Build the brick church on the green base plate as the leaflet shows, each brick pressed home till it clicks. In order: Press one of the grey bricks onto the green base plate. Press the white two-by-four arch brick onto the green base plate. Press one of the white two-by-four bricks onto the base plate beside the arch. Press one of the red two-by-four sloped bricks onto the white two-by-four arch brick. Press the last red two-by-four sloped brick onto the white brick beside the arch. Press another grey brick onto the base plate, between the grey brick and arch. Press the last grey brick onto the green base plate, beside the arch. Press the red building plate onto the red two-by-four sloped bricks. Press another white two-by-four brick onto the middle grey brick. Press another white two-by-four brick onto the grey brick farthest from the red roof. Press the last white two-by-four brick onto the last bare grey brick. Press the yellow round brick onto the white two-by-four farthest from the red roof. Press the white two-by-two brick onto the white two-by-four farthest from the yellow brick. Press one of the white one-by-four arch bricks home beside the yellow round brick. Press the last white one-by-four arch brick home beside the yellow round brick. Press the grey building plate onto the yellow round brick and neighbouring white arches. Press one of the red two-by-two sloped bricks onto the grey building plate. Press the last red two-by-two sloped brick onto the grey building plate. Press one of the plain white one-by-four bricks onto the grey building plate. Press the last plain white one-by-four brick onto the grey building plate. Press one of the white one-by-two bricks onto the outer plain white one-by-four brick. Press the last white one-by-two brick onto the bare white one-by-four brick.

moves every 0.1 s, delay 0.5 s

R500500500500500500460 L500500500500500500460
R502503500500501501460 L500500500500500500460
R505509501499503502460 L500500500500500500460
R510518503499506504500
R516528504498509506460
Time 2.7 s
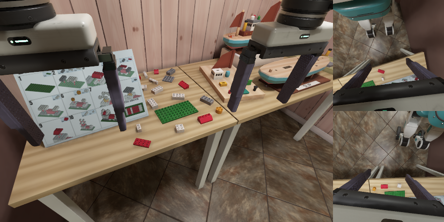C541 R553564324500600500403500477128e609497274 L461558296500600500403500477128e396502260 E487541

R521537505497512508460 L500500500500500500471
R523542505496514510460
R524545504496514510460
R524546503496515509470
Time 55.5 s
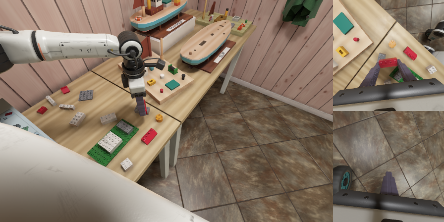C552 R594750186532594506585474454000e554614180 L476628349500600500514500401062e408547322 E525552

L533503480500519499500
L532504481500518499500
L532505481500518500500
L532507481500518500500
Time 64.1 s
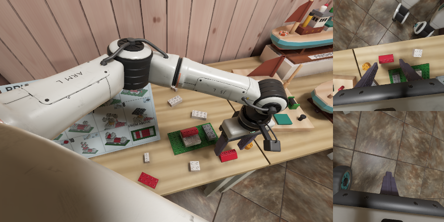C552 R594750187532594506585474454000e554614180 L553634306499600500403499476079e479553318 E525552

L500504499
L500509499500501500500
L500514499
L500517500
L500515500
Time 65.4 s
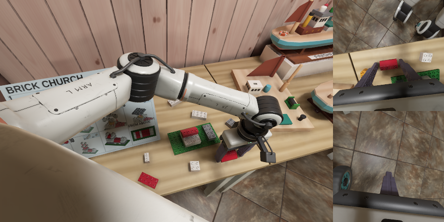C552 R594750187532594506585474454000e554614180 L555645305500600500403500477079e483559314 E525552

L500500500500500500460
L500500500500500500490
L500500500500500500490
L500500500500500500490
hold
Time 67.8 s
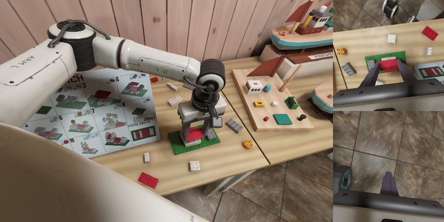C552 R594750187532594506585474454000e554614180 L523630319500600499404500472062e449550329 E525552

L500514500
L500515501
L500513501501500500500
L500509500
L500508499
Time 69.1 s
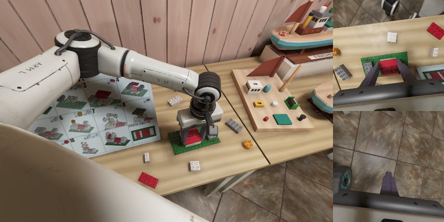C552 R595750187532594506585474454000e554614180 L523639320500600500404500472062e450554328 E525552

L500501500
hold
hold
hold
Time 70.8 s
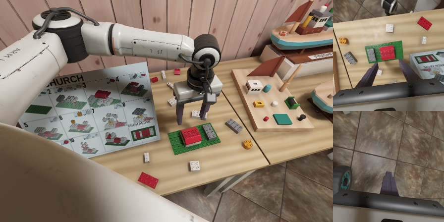C552 R594750187532594506585474454000e554614180 L518619335500600501404500474079e444543329 E525552

L471488543503502500500
L464491540503502501500
L459495534503502501500e479494498
L455499529
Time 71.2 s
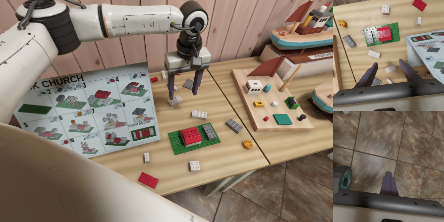C552 R594750187532594506585474454000e554614180 L511610357500600502403500475079e441539330 E525552

L451504523503501501500
L450509519503502501500
L450512516
L450515516502501501500
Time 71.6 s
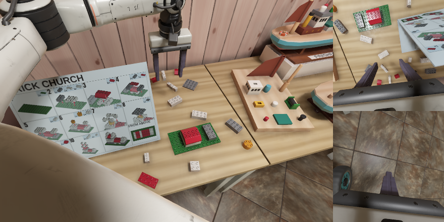C552 R594750187532594506585474454000e554614180 L495606375499600506402501479079e433537329 E525552

L451519515
L453522514
L454524513
L455527512
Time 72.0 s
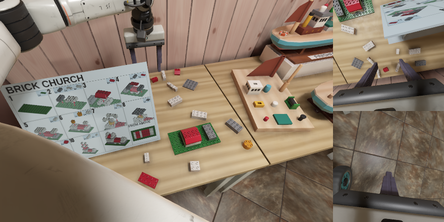C552 R595750187532594506585474454000e554614180 L473609384499600509402501481079e419538327 E525552

L456528512
L457528511
L461527510500499500500
L465523509
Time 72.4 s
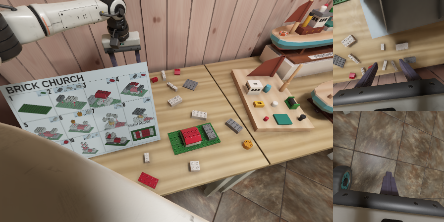C552 R594750187532594506585474454000e554614180 L452618390498599510402500481079e409542323 E525552

L476516507
L485510504
L494504502
hold
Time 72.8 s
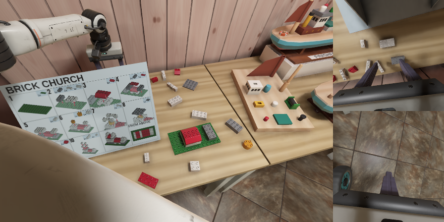C552 R594750187532594506585474454000e554614180 L435630395498599510402500481079e406546321 E525552

L500500500
hold
L500501500
L501507500
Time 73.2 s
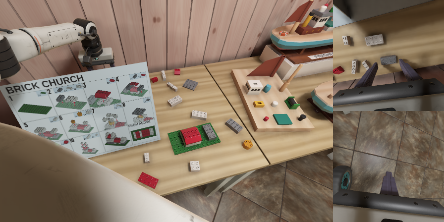C552 R594750187532594506585474454000e554614180 L425636397498599510402500481079e406550321 E525552

L501514499
L501516499
L501515500500500500460
L500509500500500500460
L500504500500500500460
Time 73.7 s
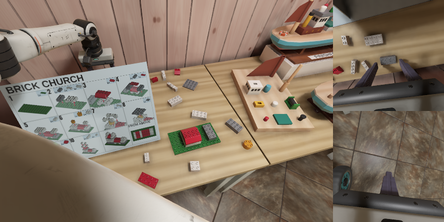C552 R594750187532594506585474454000e554614180 L425637397498599510402500480079e407551321 E525552

hold
L500500500500500500460
L500500500500500500490
L500500500500500500490
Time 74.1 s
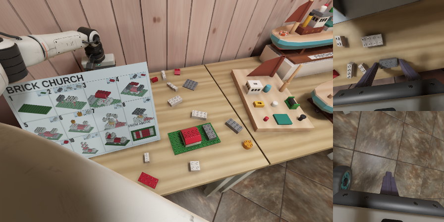C552 R594750187532594506585474454000e554614180 L425643397498599510402500480079e408553321 E525552

L500500500500500500490
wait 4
L500494500
L501485500
L505474499500502500500
L512465498500504500500e493481499
L526465496499508500500
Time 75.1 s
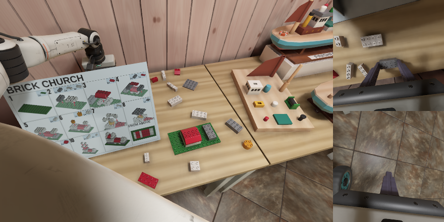C552 R594750187532594506585474454000e554614180 L425644397498599510402500480062e409553321 E525552

L540471493499513501500
L549477492499515501500
L551480492498516501500
L552483490498517500500
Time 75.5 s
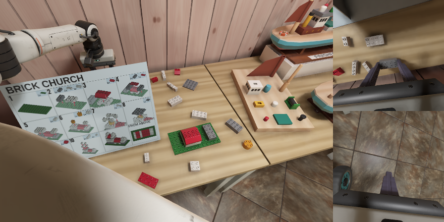C552 R595750187532594506585474454000e554614180 L427635397498599510402500482062e407550321 E525552

L551485488499517500500
L551487485499517500500
L551490482499518500500
L550494479500518500500
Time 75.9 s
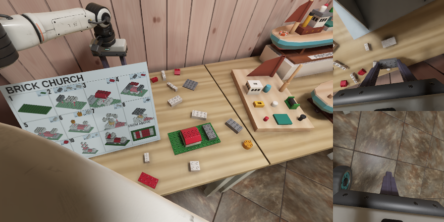C552 R594750187532594506585474454000e554614180 L445623394499600509400499502062e408544322 E525552

L548496476500518500500
L547499472500519500500
L546503470500519500500e518498504
L543506467500518500500
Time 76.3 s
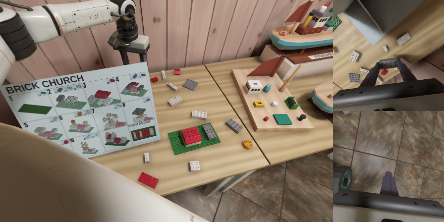C552 R594750187532594506585474454000e554614180 L471616387501600507405498532062e420542327 E525552

L542507466500518500500
L540508464500518500500
L539509463500517499500
L538510462500517499500
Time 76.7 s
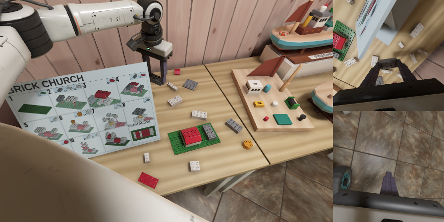C552 R595750187532594506585474454000e554614180 L492615375502600508419497558062e428541329 E525552

L536512460500517499500
L533514458500516499500
L530515457499515499500
L526514460499513498500
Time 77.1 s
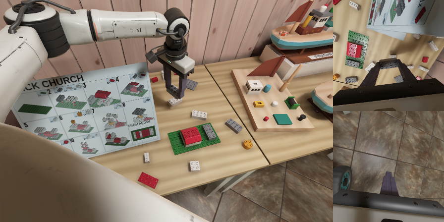C552 R594750187532594506585474454000e554614180 L511619359504600507437497578062e437542329 E525552

L522513464499511498500
L515509474499508499500
L509505485499505499500
L504502494
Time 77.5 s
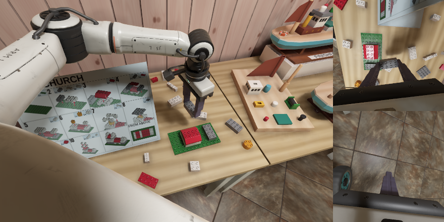C552 R594750187532594506585474454000e554614180 L526625340507600506459498591062e447546329 E525552

L501501498
hold
hold
L501505500
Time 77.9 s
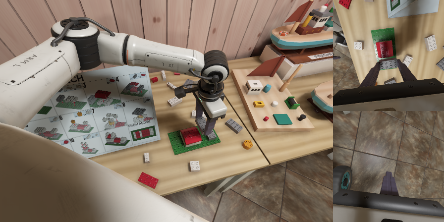C552 R594750187532594506585474454000e554614180 L533629328510599504471499596062e452549328 E525552

L501510500
L500515500
L499517500
L499518500
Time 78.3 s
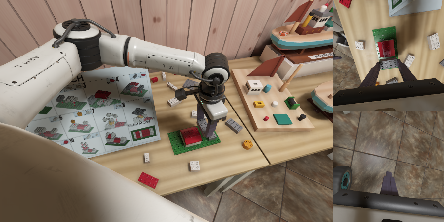C552 R594750187532594506585474454000e554614180 L533629327510599503471500596062e452549328 E525552

L500517500
L500514500
L500510500
L501508501
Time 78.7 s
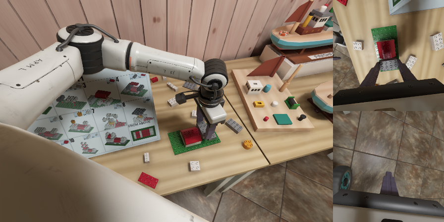C552 R594750187532594506585474454000e554614180 L533634327510599503471500596062e453551328 E525552

L500509500
L499512500500500501500
L499513500
L499513500
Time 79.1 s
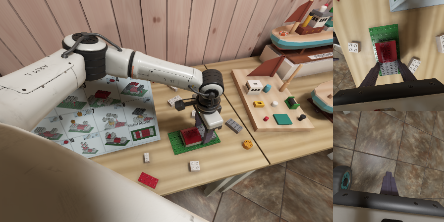C552 R594750187532594506585474454000e554614180 L533641327510599503471500596062e454555327 E525552

L498512500500501501510
L498508499
L498504499500500501500
hold
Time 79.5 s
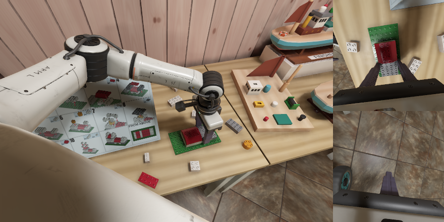C552 R595750187532594506585474454000e555614180 L534642328510599503471500596062e454556327 E525552

L500499500
hold
hold
L500500500
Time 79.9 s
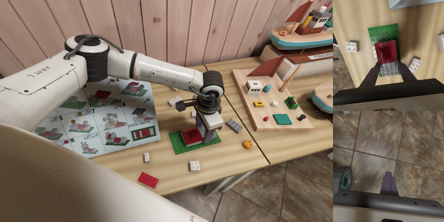C552 R594750187532594506585474454000e554614180 L533643327509600503472500596072e454556327 E525552

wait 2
L500495500
L500488500
L500478500
L502470501500499500507
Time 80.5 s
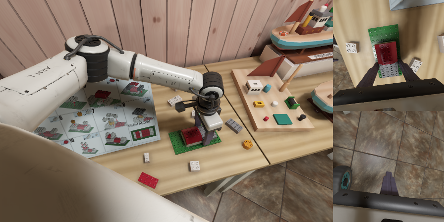C552 R594750187532594506585474454000e554614180 L533643327509600503472500596072e454556327 E525552

L512470504500496499500
L525477508501493498500
L537490511502489498500
L545500514502486497500
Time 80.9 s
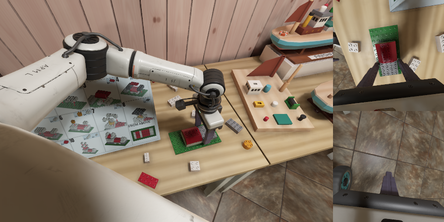C552 R594750187532594506585474454000e554614180 L533638327510599503472500596072e454553327 E525552

L547506515502486496500
L545509515502487496500
L539513513502489496500
L531516510502491496500
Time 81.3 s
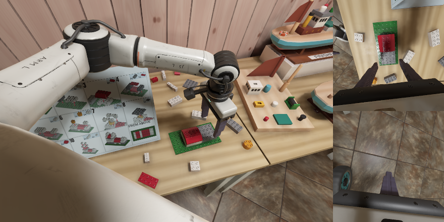C552 R595750187532594506585474454000e554614180 L541628330511599505464499593079e457549327 E525552

L521514507502493497500
L512510504
L505505502501499499500
L502501501
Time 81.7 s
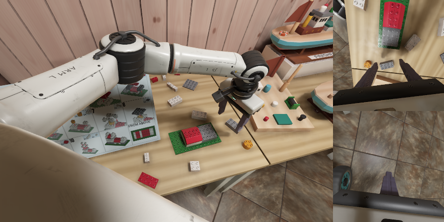C552 R594750187532594506585474454000e554614180 L563632337514598510444500583079e480552318 E525552

hold
hold
L500508500
L499515499
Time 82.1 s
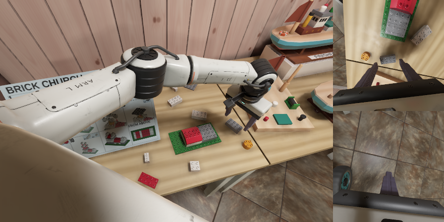C552 R594750187532594506585474454000e554614180 L569636338516598512439500579079e486555313 E525552

L499517499
L500515500500499500460
L501510500500499500460
L501504500500500500460
hold
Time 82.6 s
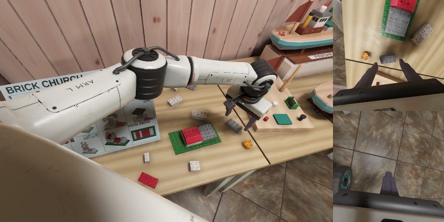C552 R594750187532594506585474454000e554614180 L569638339516598513439500579079e487557312 E525552

hold
L500500500500500500460
L500500500500500500490
L500500500500500500490
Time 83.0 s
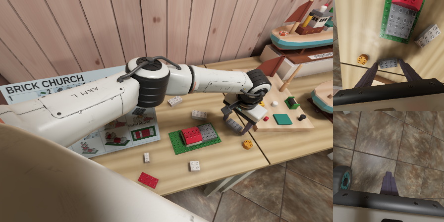C552 R594750187532594506585474454000e554614180 L569644338516598513438500578079e488559310 E525552

L500500500500500500490
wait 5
L500494500
L499486500
L496474499500501500500
L491466497500502500500
L477469493500504500500
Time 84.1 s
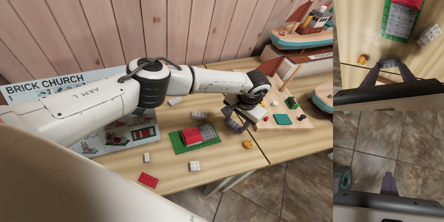C552 R594750187532594506585474454000e554614180 L569644338516598513438500579062e488559310 E525552

L461477488499507501500
L451486485499509501500
L449493484499510501500
L448498484499510501500
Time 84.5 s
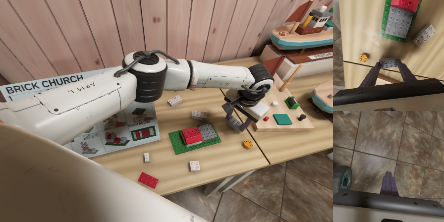C552 R594750187532594506585474454000e554614180 L568635338517598513439500579062e483553315 E525552

L448501484499510501500
L448504484499510501500
L449506484499509501500
L454508486499508501500
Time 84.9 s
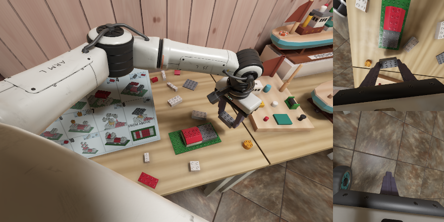C552 R595750187532594506585474454000e554614180 L551626333518598512448499586062e461548326 E525552

L461509488499508501500
L472507491499506501500
L483504494
L492502497500501500500
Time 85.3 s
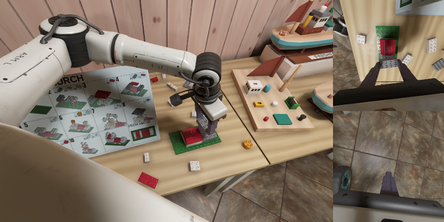C552 R594750187532594506585474454000e554614180 L528626326520598509462499592062e438547329 E525552

L498501500500501500500
hold
hold
L500505500
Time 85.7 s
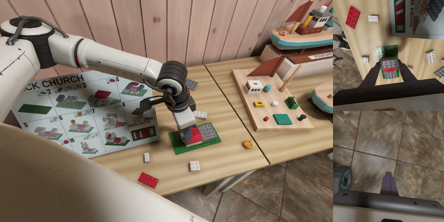C552 R595750187532594506585474454000e554614180 L513629321520598506471500596062e426548328 E525552

L499511500
L499515500
L500517501
L501518500e504505500
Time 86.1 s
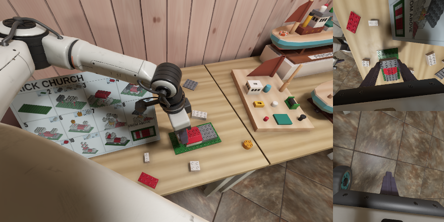C552 R594750187532594506585474454000e554614180 L511629321520598506472500596062e425548327 E525552

L501517500
L501513500
L500509500
L500508501
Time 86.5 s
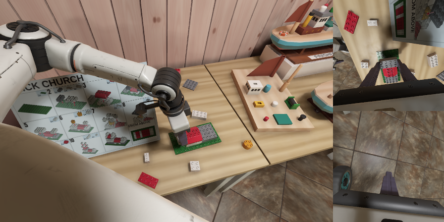C552 R594750187532594506585474454000e554614180 L511634321520598506472500596062e426551327 E525552

L500509500
L500512500
L500513500
L498513500
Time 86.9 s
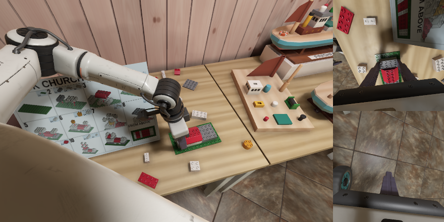C552 R594750187532594506585474454000e554614180 L512641321520598506472500596062e427553327 E525552

L497512499499500501510
L497508499
L496504499
hold
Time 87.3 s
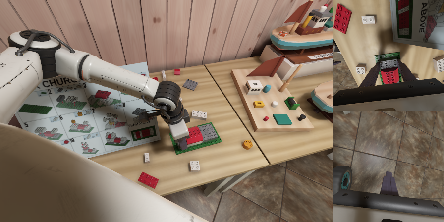C552 R595750187532594506585474454000e555614180 L513642322521598506472500596063e428554327 E525552

L499501500
hold
hold
hold
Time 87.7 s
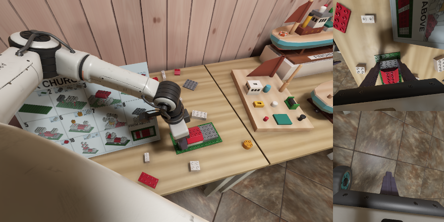C552 R594750187532594506585474454000e554614180 L512642321520598506472500596070e427554327 E525552

hold
L500495500
L500488500
L500475500
L499467498501501500475
L492470490501505504500
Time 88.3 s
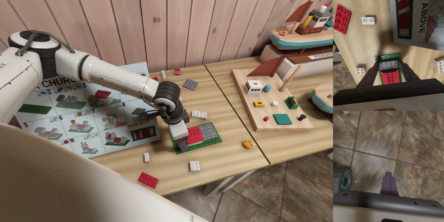C552 R594750187532594506585474454000e554614180 L512643321520598506472500596072e427554327 E525552

L484479481502510507500
L480491475502513509500
L478501473502514510500
L477503472502515510500
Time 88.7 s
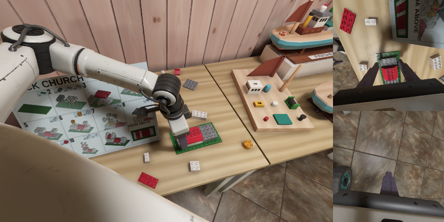C552 R594750187532594506585474454000e554614180 L511633321520598506472500596072e425549327 E525552

L477501472501515510500
L477501472500515510500
L477503472500515510500
L477506473500515510500
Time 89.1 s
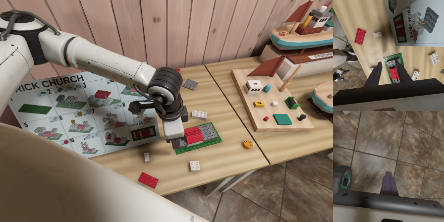C552 R594750187532594506585474454000e554614180 L503628311509599507491494599047e427545328 E525552

L477511473499515510500
L480514475498513509500e520506501
L483515479498511508500
L488511485499508506500
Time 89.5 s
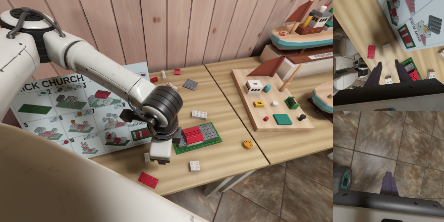C552 R594750187532594506585474454000e554614180 L493628298496600508515493599047e432544329 E525552

L493507491499504503500
L497503496499502501500
hold
L500500500
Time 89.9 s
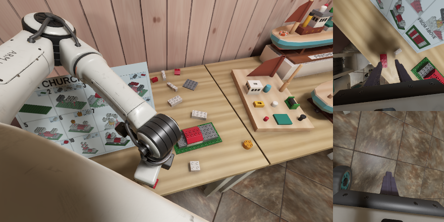C552 R594750187532594506585474454000e554614180 L483634287484598508536498593047e440547329 E525552

hold
hold
L500504500
L500509501
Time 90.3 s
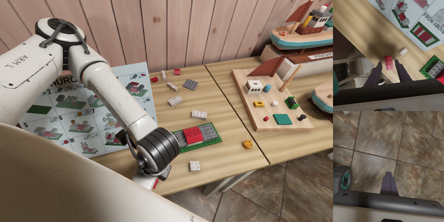C552 R594750187532594506585474454000e554614180 L481636285481598508540500592047e442549329 E525552

L500515501
L501519501
L501515500
L500510500500500500460
L500505500500500500460
L500502500500500500460
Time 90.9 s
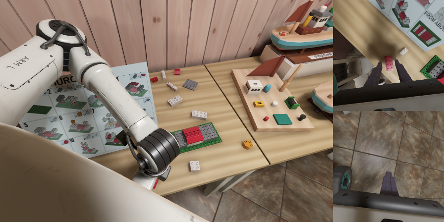C552 R594750187532594506585474454000e554614180 L481639285481598508540500592047e442551329 E525552

L500501500
L500501500500500500469
hold
hold
